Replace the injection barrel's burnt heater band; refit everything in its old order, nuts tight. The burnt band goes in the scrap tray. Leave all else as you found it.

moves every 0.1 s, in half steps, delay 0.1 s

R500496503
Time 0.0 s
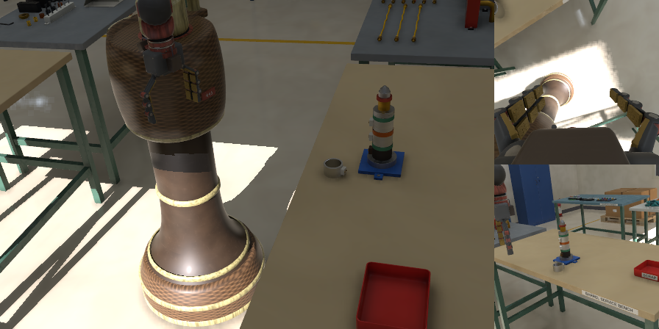C533 R438677589500600501434500425132e426530660

B502498500
B506494500
B513489500
B519483500
B526477500
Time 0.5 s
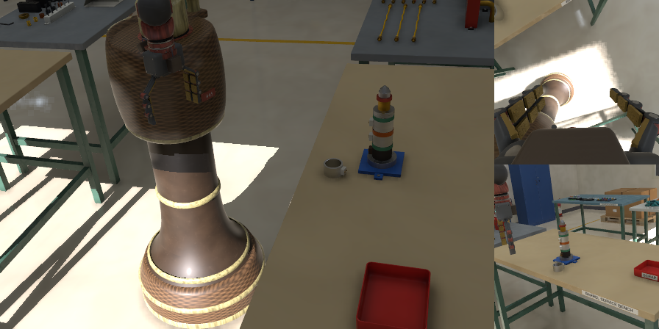C533 R439676586500600500434500425132e427530656

B531473500
B535469500
B538466500
B541464500
B542463500
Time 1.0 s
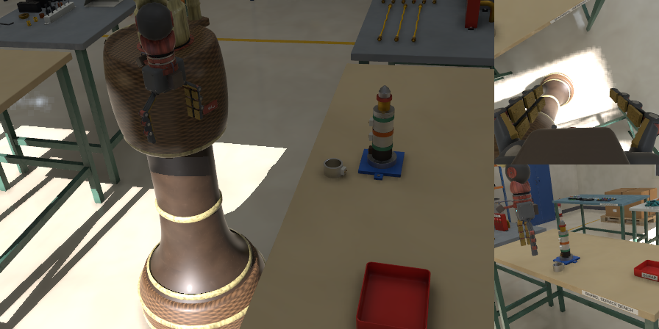C533 R441677562500600501434500425132e430530635

B541463500
B540464500
B538467500
B535470500
B530474500
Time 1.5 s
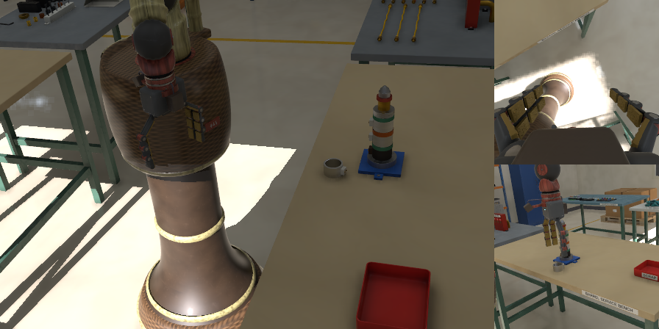C533 R445677535500600501434501425132e433530609

B524478500
B518484501
B512489501
hold
hold
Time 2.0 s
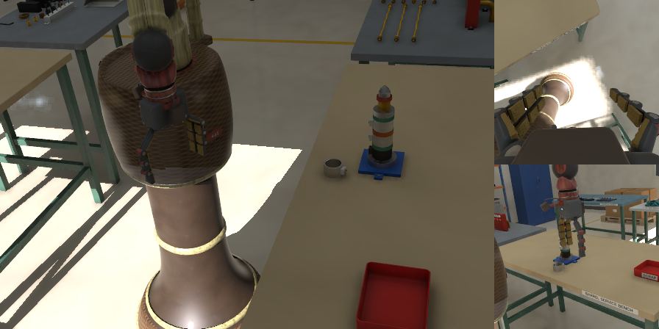C533 R447677522500600501434501425132e435530594

hold
hold
hold
hold
R525496517500512500460
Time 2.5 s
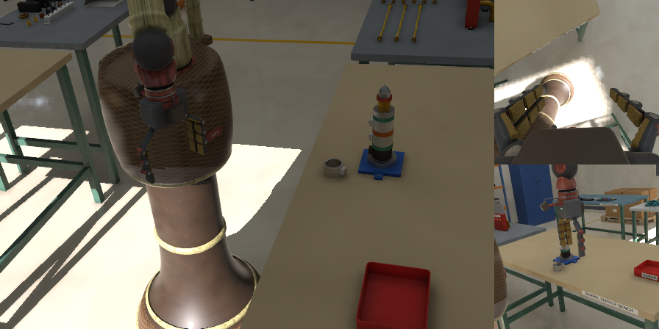C533 R447677523500600501434501425132e435530593

R552492538500526500460
R577490558499538502460
R591490566497544500500
R597492568498548499460
R598492567501550498460
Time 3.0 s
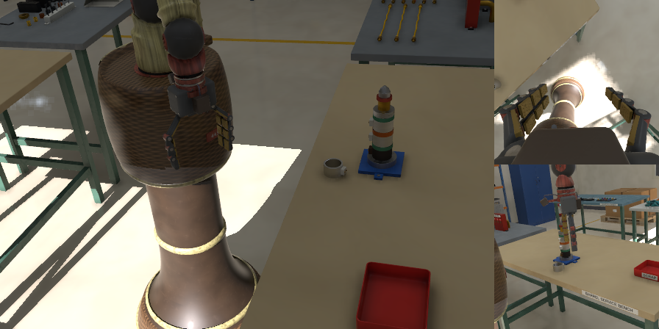C533 R463676533499600499416499446115e441528599

R596494565502550497460
R596492565502548497460
R597492568501548496460
R598492569500550497500
R598492569501550498500
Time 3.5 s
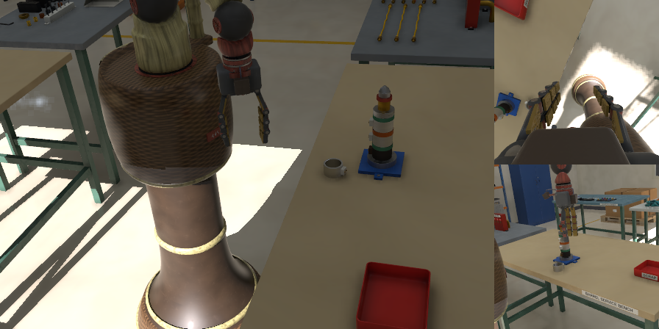C533 R488674550499600500401499487069e450526608

R598492567501550498500
R599492565502550497500
R596494565502550497500
R596492565502550497500
R596492565500550497500
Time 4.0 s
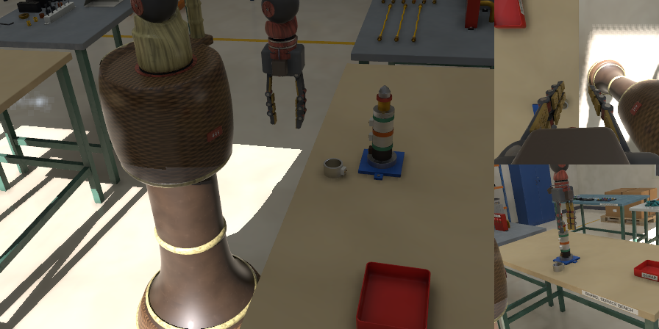C533 R513673566499600500405499530052e460526615

R598490567500550497500
R598492567502550497500
R597490564502550497500
R596492563501550498500
R596492563501550498500
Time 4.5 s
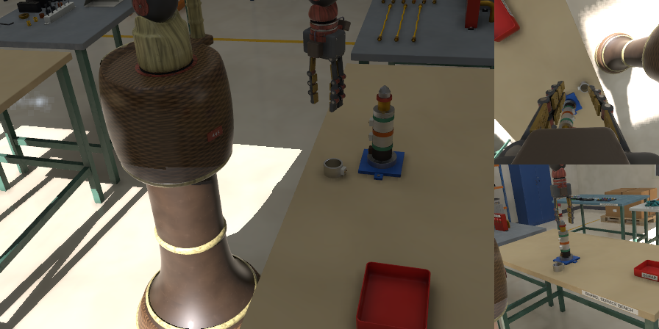C533 R538672583499600499427500568052e472528621

R596492565502550497500
R596492565502550497500
R595492564500550497500
R593494563500550497500
R590496560501548498500
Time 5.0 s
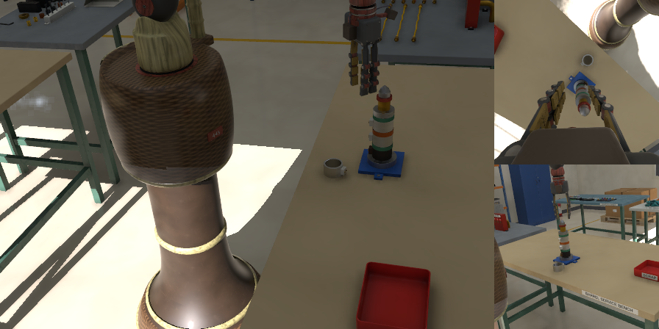C533 R563671599499600499463500593052e485533626

R576508552501546498500
R562518541501544498500
R536522526501532496500
R514518511501520496500
R499508502
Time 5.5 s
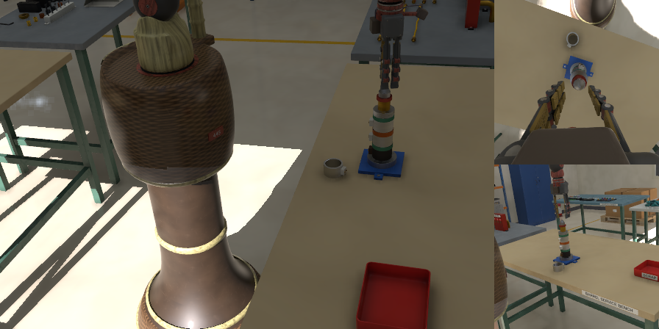C533 R580675610499600500497500600052e497541631

hold
R497496500500500500500
R497498500
hold
R496504502
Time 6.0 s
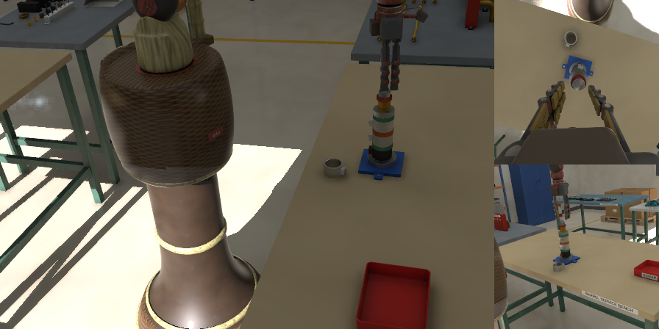C533 R579676610500600500499500600052e498542631

R492516504
R489528507500500500493
R493528505
R495522503
R497516500
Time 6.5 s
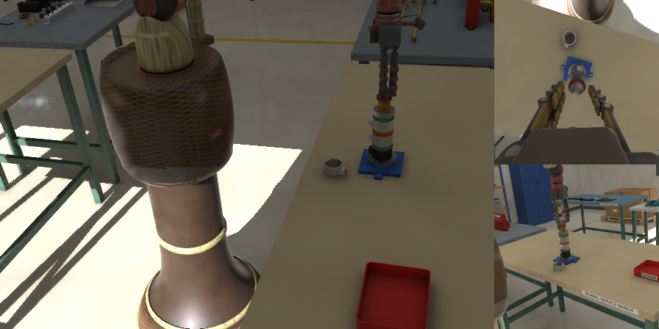C533 R579681611499600500499500600051e499544631

R496510499
hold
hold
R497496500501500498475
R497496500
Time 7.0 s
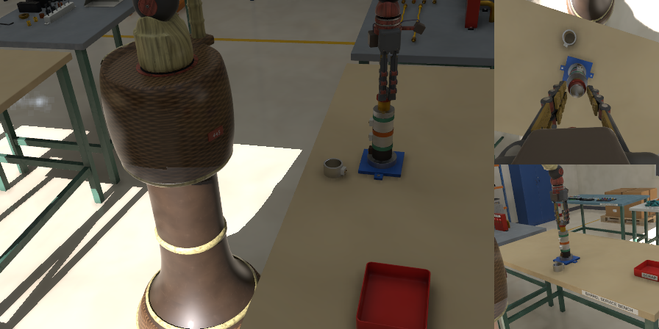C533 R579684611500600500499500600045e500545630

hold
hold
hold
hold
R496496499
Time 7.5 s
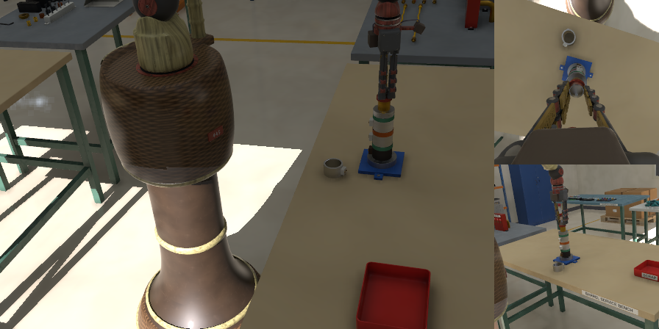C533 R579684612500600500499500600031e500545630

hold
hold
hold
R496496499500492500500
R496496499500454500500
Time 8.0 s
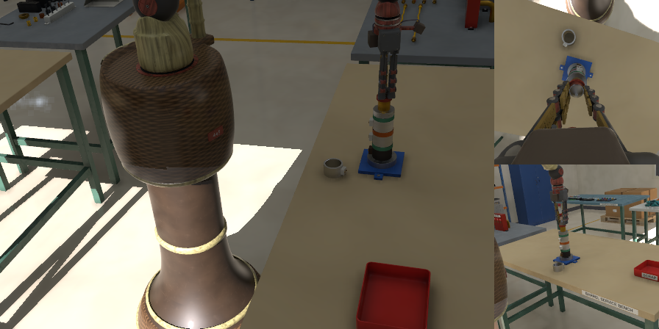C533 R579684612500600500499500600030e500545630

R496496499500410500500
R497496498498384499500
R497496498498380499500
R497496498498380499500
R497496498498380499500
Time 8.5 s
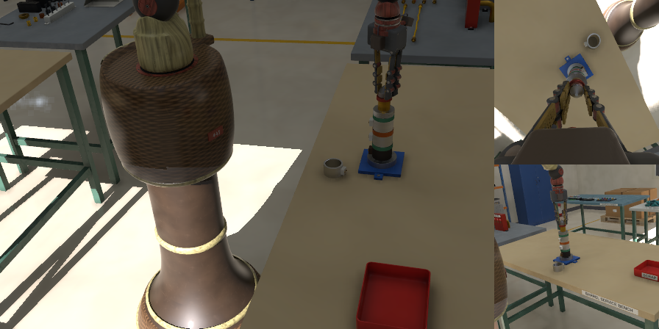C533 R579684612500600501427499568030e500545630

R497496498498380499500
R497496498498380499500
R497496498498380499500
R498496496498380499500
R500496497498380499500
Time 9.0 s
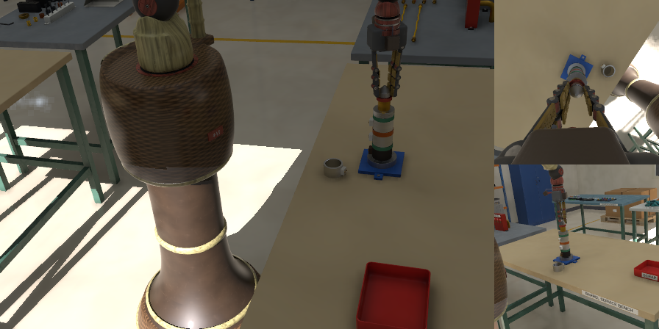C533 R578684612499600501404500472030e500545630

R500496497498378499500
R500496497498378499500
R500496497498380499500
R500496497498380499500
R498496499500380497500
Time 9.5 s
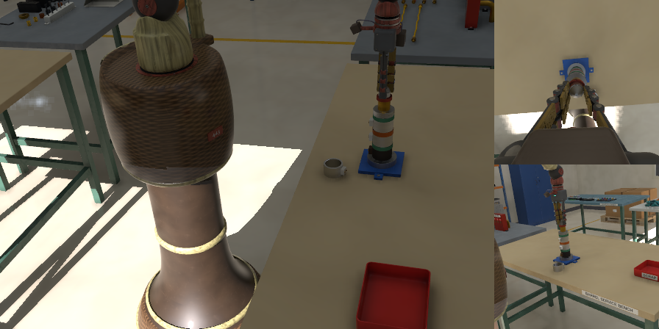C533 R578684612499600500476500403030e500545630

R498496499500380497500
R500496500500380500500
R500496500500380500500
R500496500500380500500
R500496500500380500500
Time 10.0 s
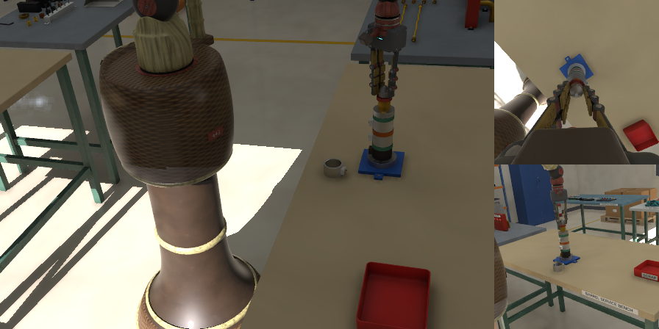C533 R578683611500600500572500431030e500545630

R497496500500382500500
R497496500500382500500
R497496500500380500500
R497496500500380500500
R497496500500382500500
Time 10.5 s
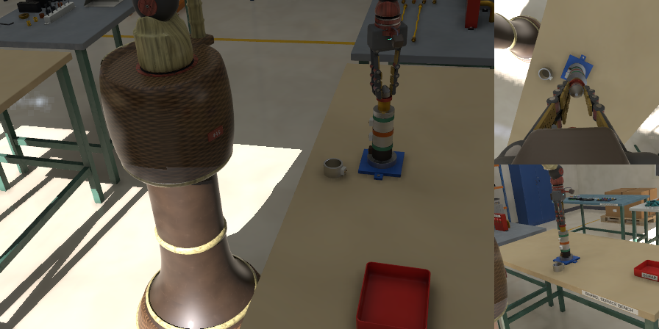C533 R579683611500600500596500527030e500545630

R497496500500382500500
R497496500500388500510
R496496499500424500500
R496496499500474500500
R496496499500538500500
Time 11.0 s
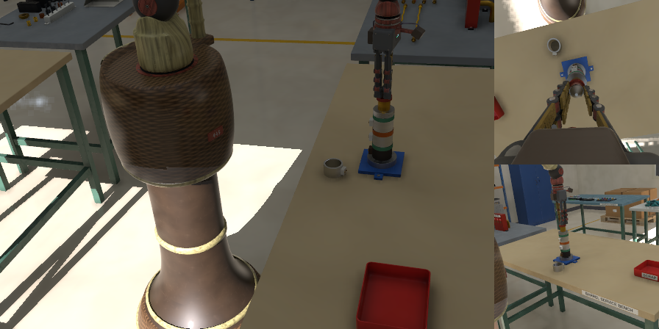C533 R579683611500600500543500590030e500545630

R496496499500588500500
R497496500500614500500
R497496500500620500500
R497496500500620500500
R497496500500620500500
